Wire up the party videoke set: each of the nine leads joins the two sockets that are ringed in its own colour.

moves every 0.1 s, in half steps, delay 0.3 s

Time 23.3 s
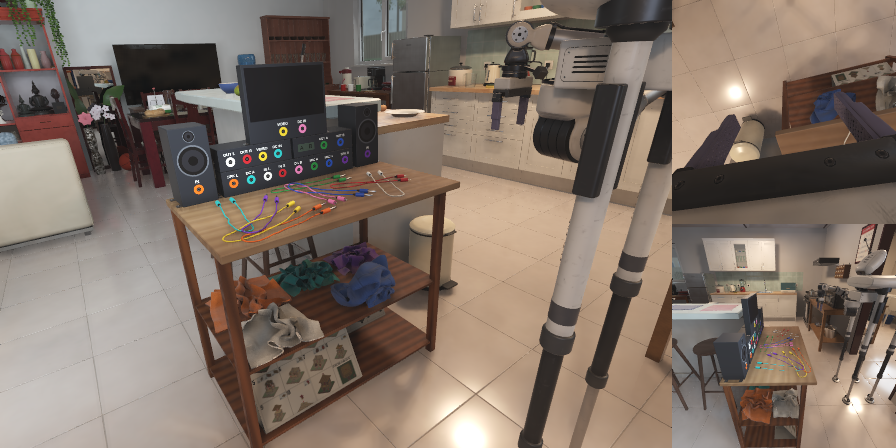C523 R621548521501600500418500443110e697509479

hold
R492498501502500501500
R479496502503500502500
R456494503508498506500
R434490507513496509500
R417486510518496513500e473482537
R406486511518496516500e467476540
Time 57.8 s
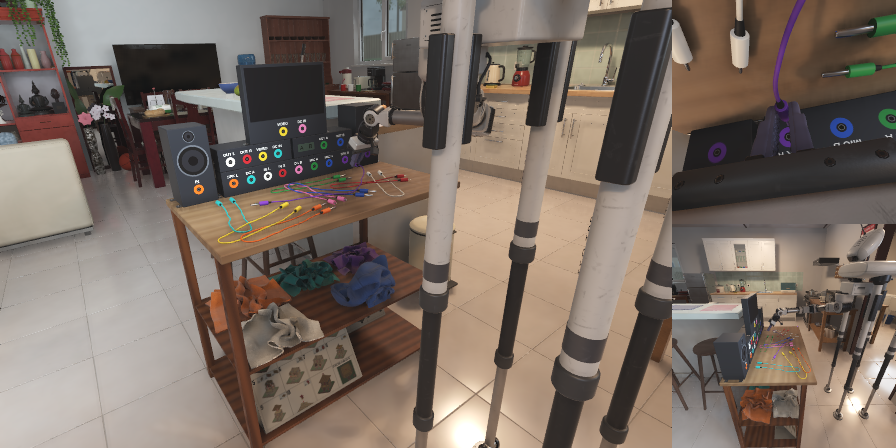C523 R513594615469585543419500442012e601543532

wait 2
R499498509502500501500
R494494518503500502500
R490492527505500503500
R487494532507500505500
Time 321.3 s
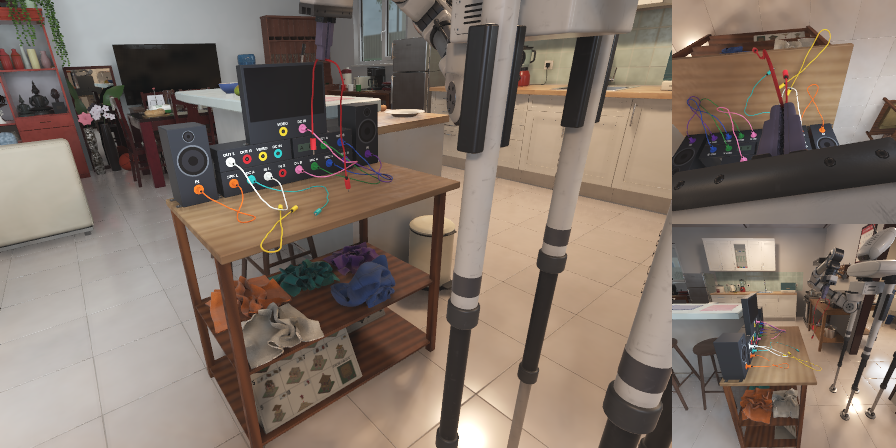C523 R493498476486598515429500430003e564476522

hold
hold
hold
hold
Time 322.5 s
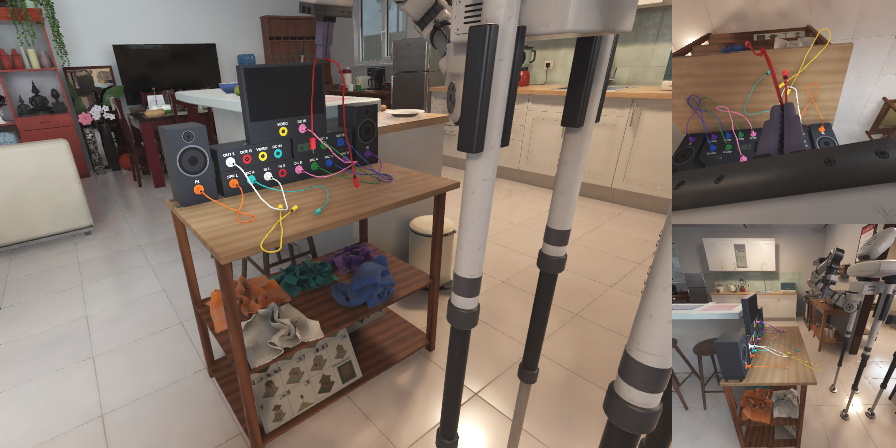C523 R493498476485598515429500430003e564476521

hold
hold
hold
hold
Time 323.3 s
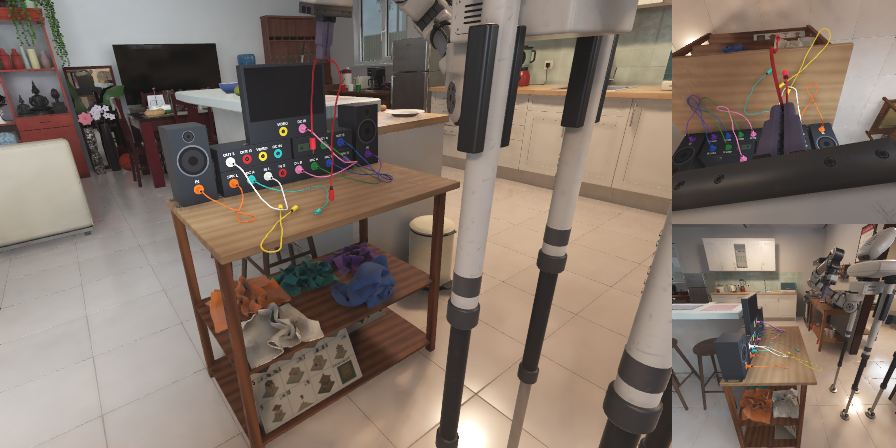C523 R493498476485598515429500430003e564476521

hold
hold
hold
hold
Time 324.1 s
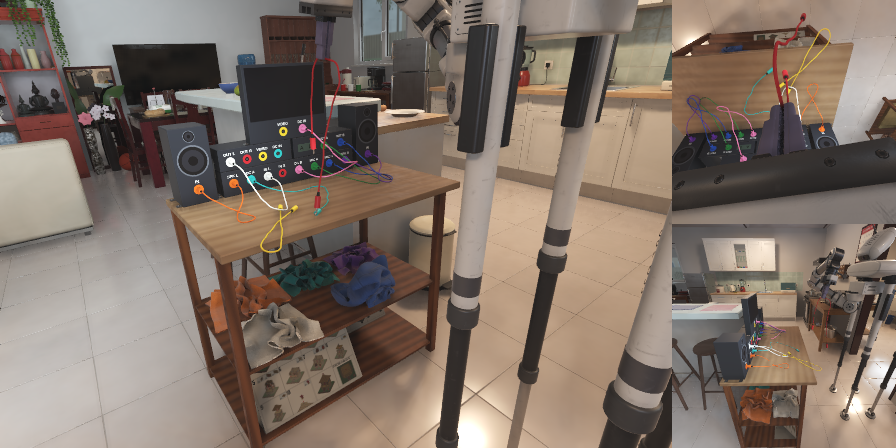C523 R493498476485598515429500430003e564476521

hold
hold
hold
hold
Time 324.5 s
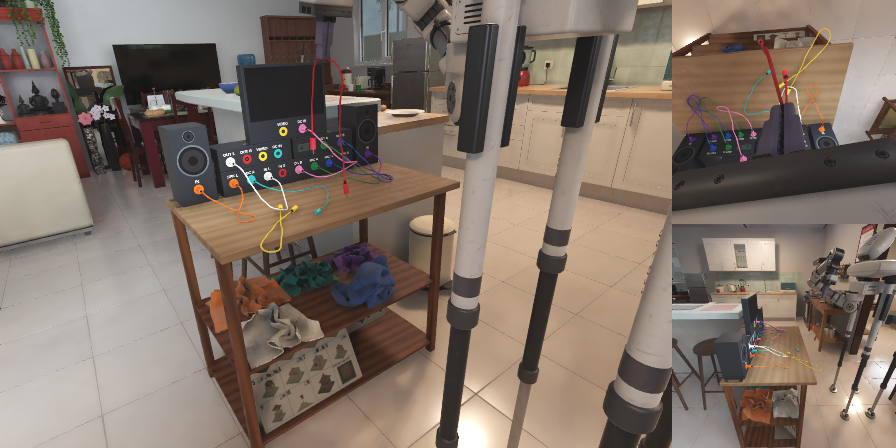C523 R493498476485598515429500430003e564476521

hold
hold
hold
hold
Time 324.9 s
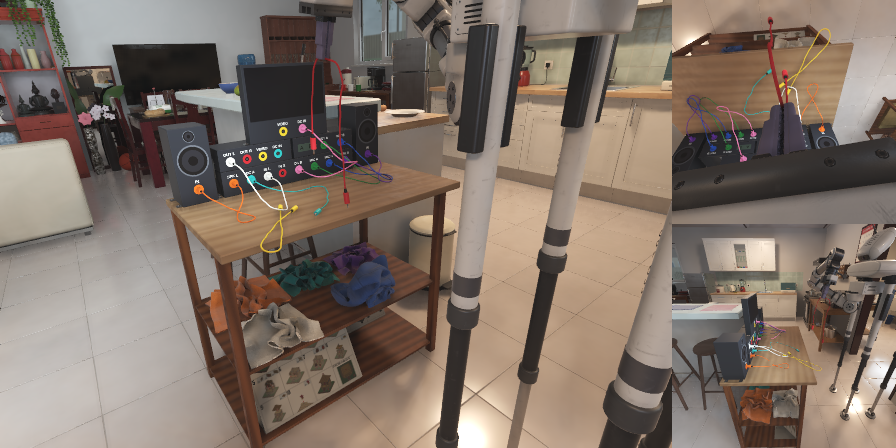C523 R493498476485598515429500430003e564476521

hold
hold
hold
hold
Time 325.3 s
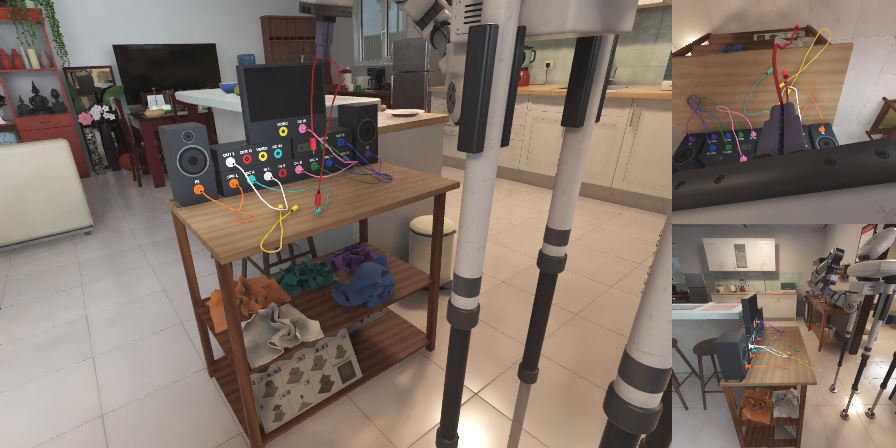C523 R493498476485598515429500430003e564476521

hold
hold
hold
hold
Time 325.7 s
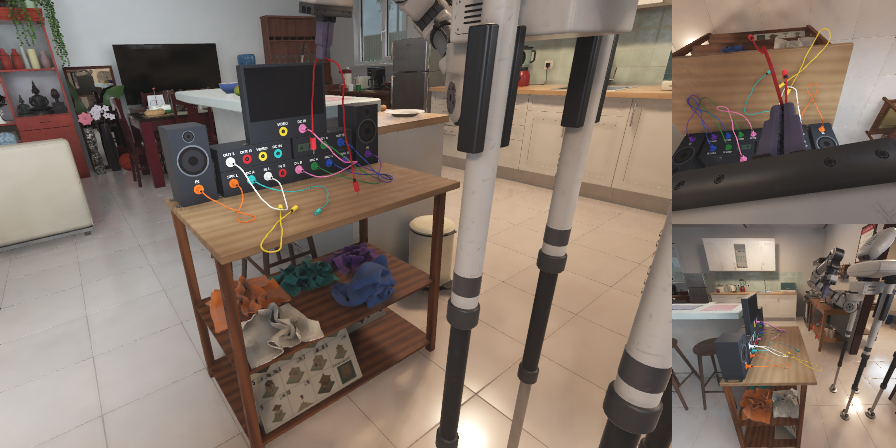C523 R493498476485598515429500430003e564476521

hold
hold
hold
hold
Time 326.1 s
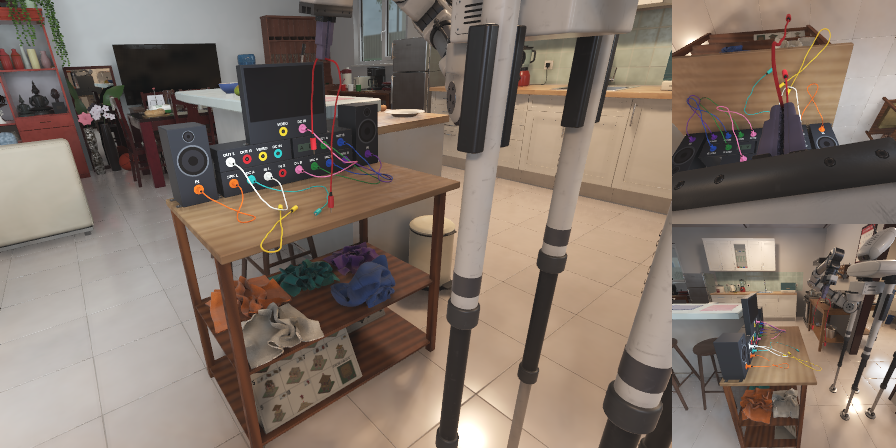C523 R493498476485598515429500430003e564476521

hold
hold
hold
hold
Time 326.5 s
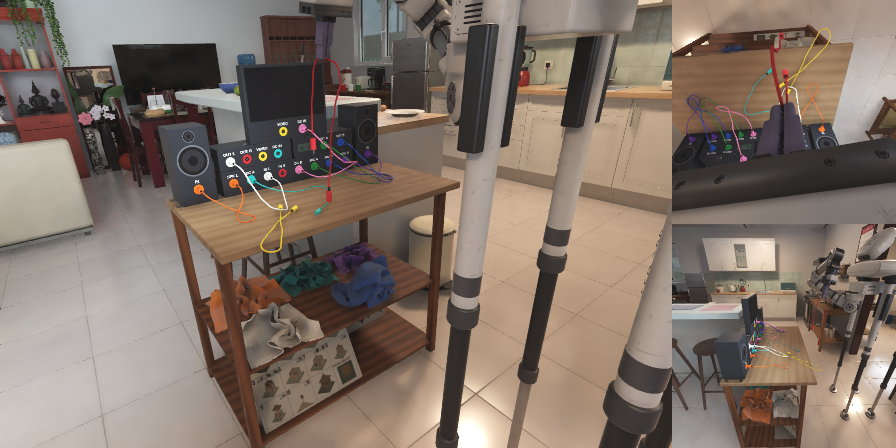C523 R493498476485598515429500430003e564476521

hold
hold
hold
hold
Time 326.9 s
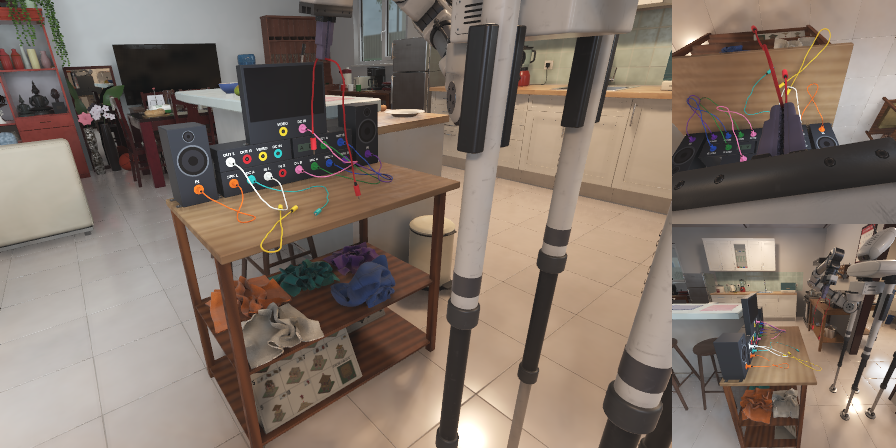C523 R493498476485598515429500430003e564476521

hold
hold
hold
hold
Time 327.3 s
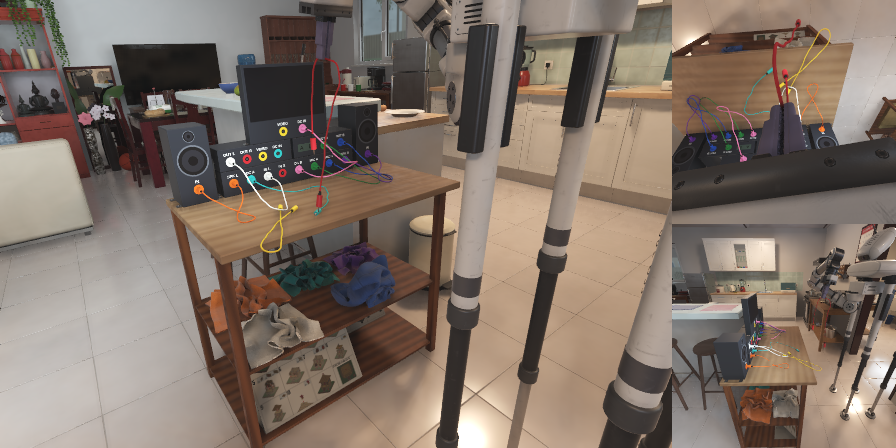C523 R493498476485598515429500430003e564476521

hold
hold
hold
hold
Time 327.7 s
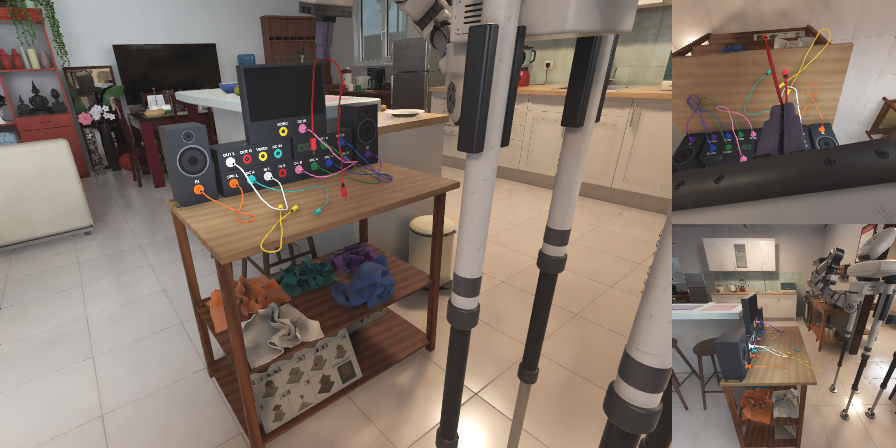C523 R493498476485598515429500430003e564476521

hold
hold
R497500508499498502500
R496500517500496503500
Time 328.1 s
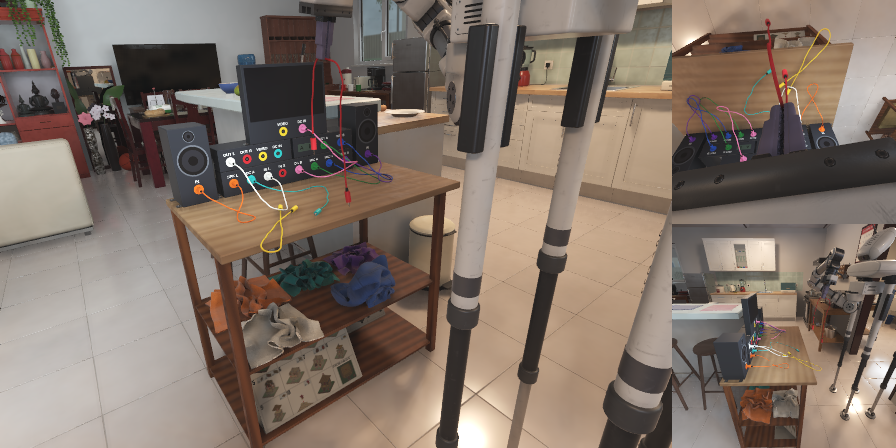C523 R493498476485598515429500430003e564476521

R492500531502494504500
R489500543504490505500
R484500560507486507500e535510506
R479502574509482509500e545510505
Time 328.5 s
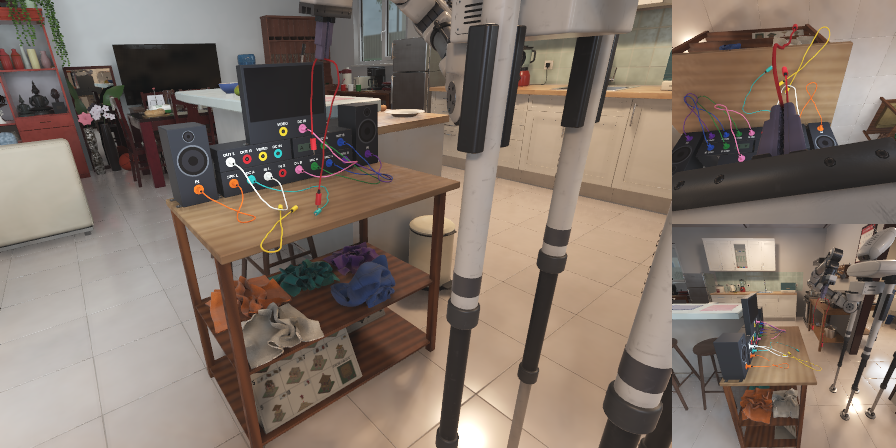C523 R493498477484598515430500429003e564477522

R478504590509478511500e545524510
R474510599509476511500e549528510
R473516606510476514500e551536512
R479520605510476514500e541550515
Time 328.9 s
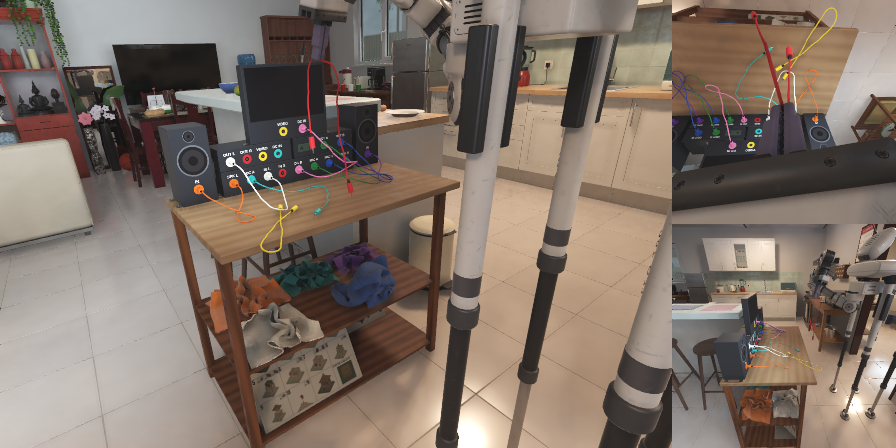C523 R489498490478596517438500421003e570480524

R489528598508476513500e538568520
R502538590507480510500e538568515
R521546581504484508500e550566509
R535550572504488505500
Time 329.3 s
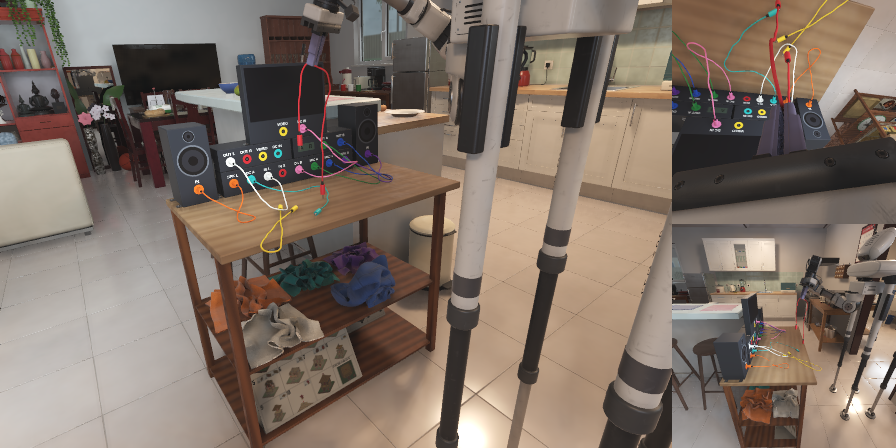C523 R485501511466592517453499412003e579488526

R551554566502490501500
R563558560
R577558555500498497500
R584558550500500497500e578560477
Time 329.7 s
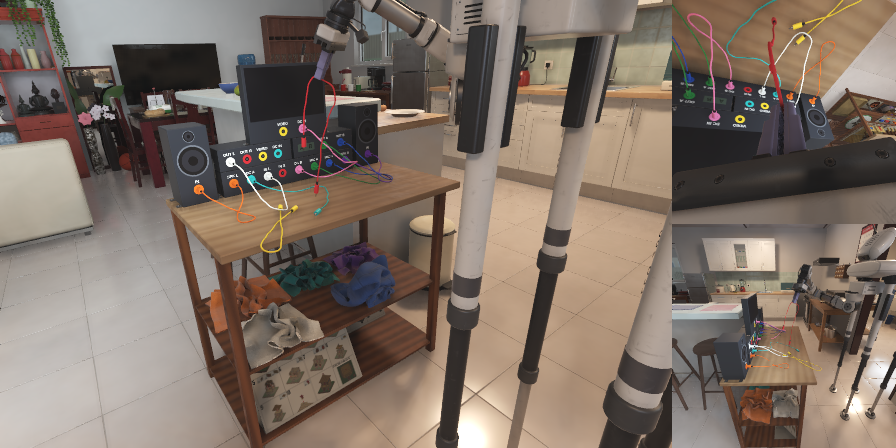C523 R489511527460590516463500407003e588502528

R588560548498500496500e577552471
R586564549499500494500
R584568548499500494500
R581568545499500494500
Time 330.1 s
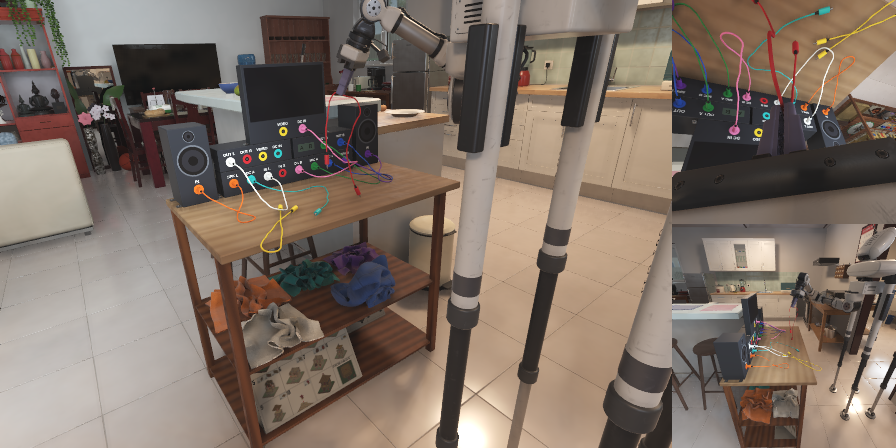C523 R505522537460591515465500406003e602516526

R577574543496500495500e552554461
R575578543499500494500e549548459
R571582541499500494500e545550458
R571586538499500494500e540552457
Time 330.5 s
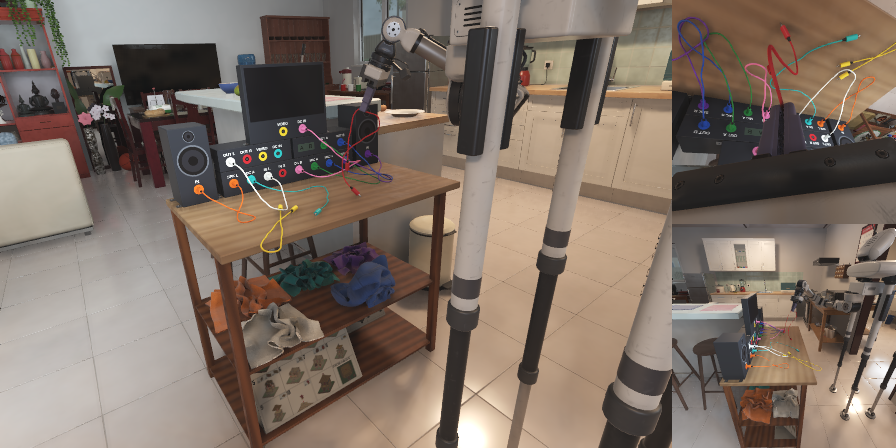C523 R521536547463592513465500406003e615527519

R569586537498502496500e536548457
R567586538499502494500
R565584536499500494500
R565580536499500494500
